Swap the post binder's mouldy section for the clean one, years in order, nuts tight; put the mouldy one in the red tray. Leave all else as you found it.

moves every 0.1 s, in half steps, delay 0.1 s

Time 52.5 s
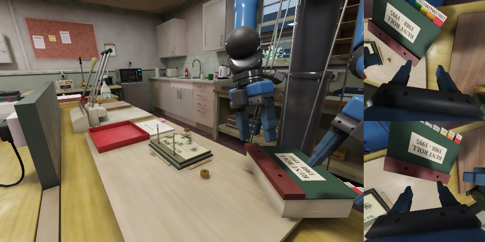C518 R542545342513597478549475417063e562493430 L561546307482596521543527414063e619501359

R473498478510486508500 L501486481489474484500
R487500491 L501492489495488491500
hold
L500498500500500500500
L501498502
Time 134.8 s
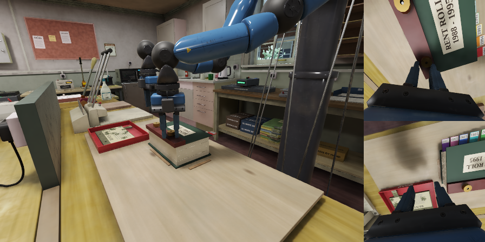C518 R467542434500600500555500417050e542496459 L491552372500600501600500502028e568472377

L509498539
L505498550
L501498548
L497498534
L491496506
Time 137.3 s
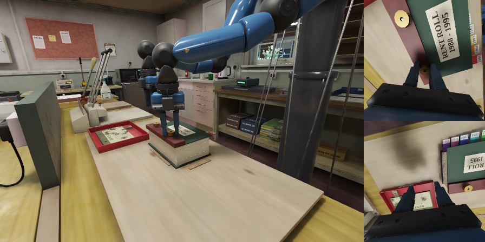C518 R467542435500600500555500417050e542496459 L490552376501600501600499502028e566469377

L508502490
L512500520
L507498542
L504498553
L501500558
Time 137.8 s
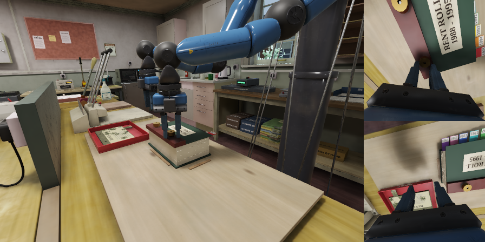C518 R467542434500600500555500417050e542496458 L491552377499600500600501502028e569473380

L498500538
L492498508
L488498480
L493500458
L496500441
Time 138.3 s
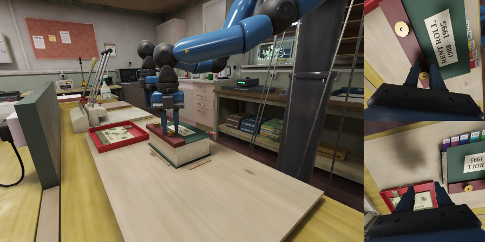C518 R467542435500600500555500416050e542496459 L490552383501600501600499501028e565468381

R499500496500500500500 L502502437
L502502454
L507502488
L511500518
L505498532
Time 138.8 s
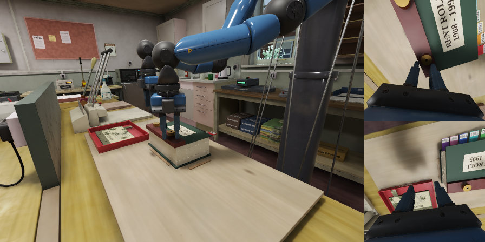C518 R467542433500600500555500417050e542496458 L491552373500600501600500502028e569473377

L496498532
L494498531
L497498526
hold
hold
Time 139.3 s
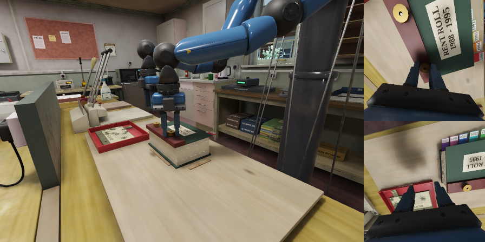C518 R467542435500600500555500416050e542496459 L491552378500600500600500502028e567471380

R501500498
hold
L501500496
L501498496
L499498498
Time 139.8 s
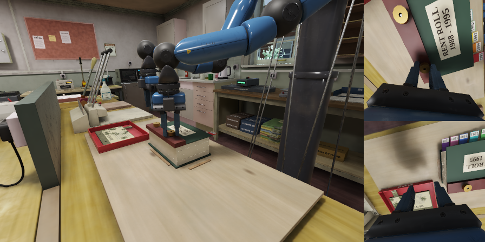C518 R467542434500600500555500417050e542496459 L491552377500600500600500501028e568471379

hold
hold
L501500498
hold
L502500501
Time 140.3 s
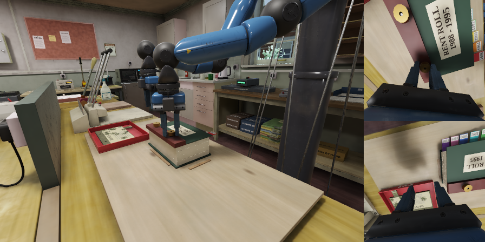C518 R467542435500600500555500416050e542496459 L491552377500600500600500501028e567471379

L504498505500500500491
L504498505
hold
L502500501500502500500
hold
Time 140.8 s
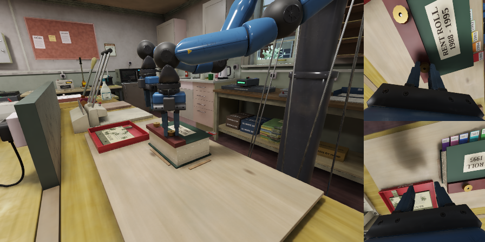C518 R467542435500600500555500417050e542496459 L491552378500600500600500501024e568472379

L502500501500502500494
L502500501500506500500
L502500501500538500500
L502500501500576500500
L502500501500596500500
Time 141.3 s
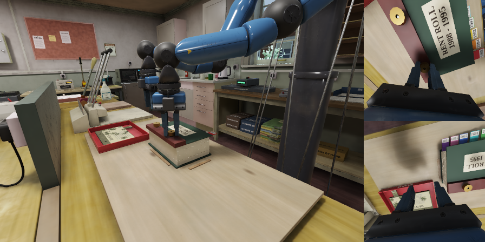C518 R467542435500600500555500417050e542496459 L491552378500600500598500482023e568472379

L502500501500602500500
L504500501500604500500
L504500501500604500500
L506500500500602500500
L506500500500602500500
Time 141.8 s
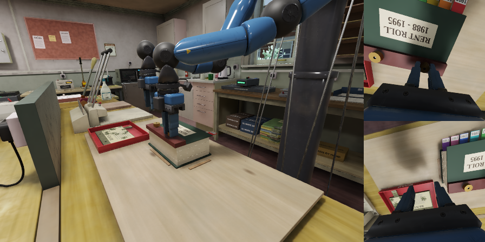C518 R467542435500600500555500416050e542496459 L490552378500600500543500410024e568472379

L504500499500606500500
L503500497500604500500
L501500498500572500500
L499500498
L499500498500510500504
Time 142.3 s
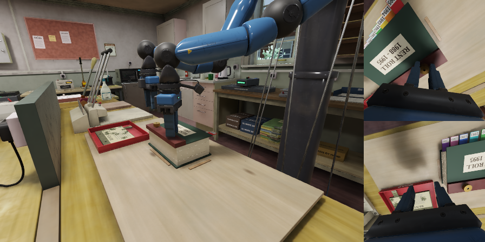C518 R467542435500600500555500417050e542496459 L491552378500600500469500405024e568472379

hold
hold
hold
hold
L499500498500502500526
hold
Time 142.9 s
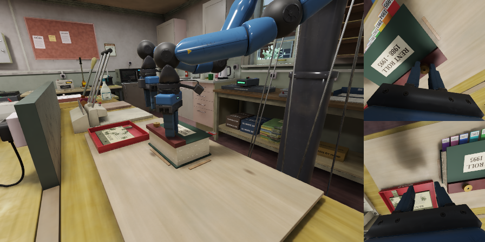C518 R467542435500600500555500416050e542496459 L491552378501600500467500405031e568472379

hold
L500496500
L501486502
L506476498498496501500
L524472481498478501500
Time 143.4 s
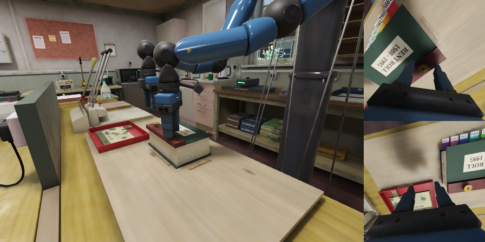C518 R467542435500600500555500417050e542496459 L491550378500600500467500406050e570474379

L545472461500454500500
L569478440502432499500
L584482427500416500500
L582486430500418500500
L571490441500430500500
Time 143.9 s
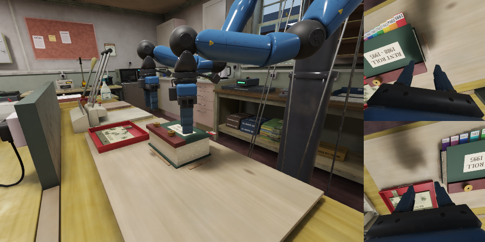C518 R467542435500600500555500417050e542496459 L508544364500600500523500403050e589491374

L549494460499450498500
L529496476499470498500
L513498488499486498500
hold
L500500500
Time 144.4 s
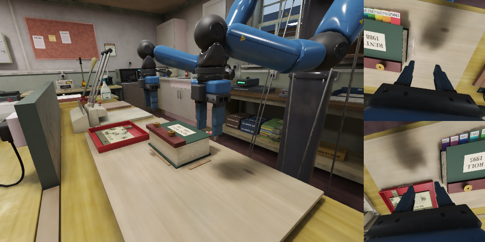C518 R467542435500600500555500416050e542496459 L517542356500600500554500416050e595494372

L500500500500500500500
hold
hold
L501498504
L500498506
L499500504
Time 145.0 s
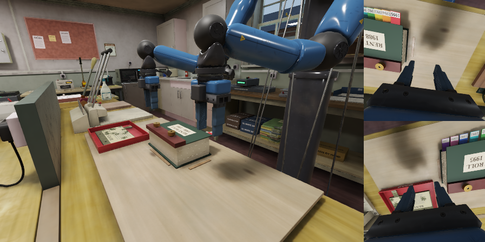C518 R467542435500600500555500417050e542496459 L517542356500600500554500416050e595494372

hold
hold
hold
hold
hold
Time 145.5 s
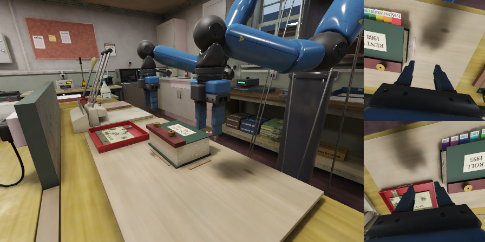C518 R467542435500600500555500417050e542496459 L517542357500600500554500416050e595494372

hold
hold
hold
hold
hold
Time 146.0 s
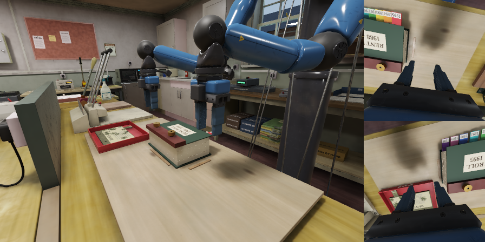C518 R467542435500600500555500417050e542496459 L517542357500600500554500416050e595494372

done
